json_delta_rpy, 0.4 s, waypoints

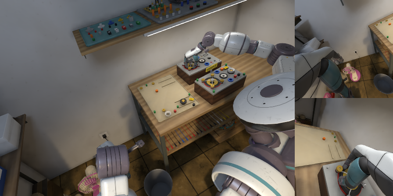R 798 -459 139, 0 1 -100, 90 44 0, 15, tips 21 33 153, 23 83 155, 8 54 93. L 513 456 293, 0 0 -100, -100 0 0, 119, tips 21 14 152, 30 -130 154, 6 -130 154. Base. Camera 130 503 944, 59 -42 -69, -69 -71 -16

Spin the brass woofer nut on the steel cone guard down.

{"right": {"position": {"x": -12.0, "y": 35.6, "z": -0.6}, "rotation": {"roll": -0.2, "pitch": 0.1, "yaw": 0.0}, "thumb": {"thumb_x": 0.2, "thumb_y": 0.0, "thumb_z": -0.2}, "index": {"index_x": -0.9, "index_y": -0.2, "index_z": 0.1}, "middle": {"middle_x": 0.5, "middle_y": 0.1, "middle_z": 0.4}}, "left": {"position": {"x": 0.1, "y": 0.5, "z": -0.3}}, "base": {"forward": 0.1, "left": -0.2, "turn_left": -0.1}}
